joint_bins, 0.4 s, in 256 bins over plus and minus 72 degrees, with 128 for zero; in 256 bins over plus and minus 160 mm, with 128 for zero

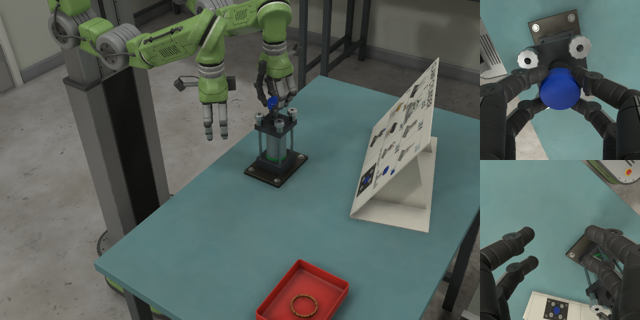R joints -2 -8 78 46 112 157 -14, 520 -182 227, 0 0 -100, -62 79 0, 52, tips 18 -34 147, 18 34 147, -18 34 147, -18 -34 146. L joints -22 23 42 49 115 153 -58, 571 2 218, 0 1 -100, 96 -27 0, 22, tips 19 18 145, 18 -19 145, -18 -19 145, -18 18 145. Torso joints 841. Base. Camera 1224 -984 935, -49 62 -61, 81 59 -5

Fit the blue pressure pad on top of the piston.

128 127 129 128 128 128 128 105 128 128 128 128 128 128 128 128 128 128 128 128 128 127 134 125 124 132 124 14 128 129 129 129 127 129 129 127 129 129 130 129 128 128 128 128
